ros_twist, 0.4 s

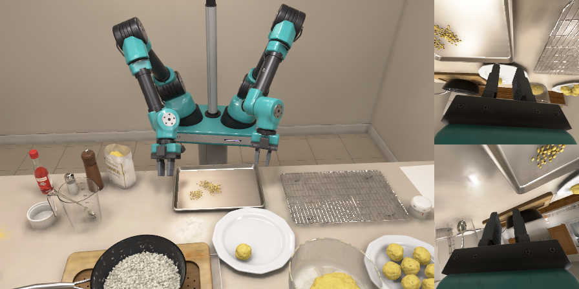R 693 -84 96, 67 6 -74, 11 98 18, 24. L 629 257 123, 42 -8 -90, 13 99 -2, 27. Camera 1651 209 926, -81 -9 -58, -10 99 -1

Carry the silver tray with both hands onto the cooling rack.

right_twist: {linear: {x: -0.029, y: 0.041, z: -0.024}, angular: {x: -0.28, y: 0.03, z: 0.58}}
right_gripper: {position: 0.024}
left_twist: {linear: {x: 0.015, y: 0.020, z: -0.078}, angular: {x: -0.25, y: 0.19, z: 0.57}}
left_gripper: {position: 0.027}
